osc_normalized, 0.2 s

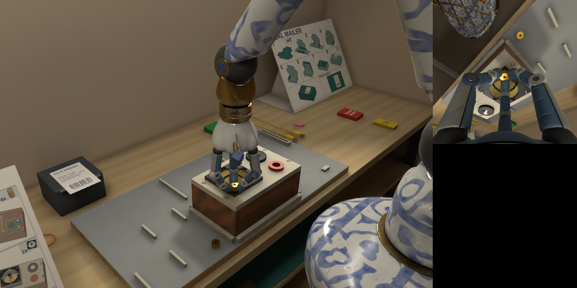R 405 87 139, -1 -1 -100, 96 29 -1, 12, tips 0 -14 147, 11 8 147, -12 8 146. Base. Camera -30 545 584, 64 -60 -49, -68 -73 0

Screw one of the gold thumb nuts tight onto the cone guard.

[0.001, -0.001, 0.004, -0.002, -0.004, -0.630, 1.00, 0.000, 0.000, 0.000, 0.000, 0.000, 0.000, 0.000, 0.000, 0.000, 0.000, 0.000, 0.000]
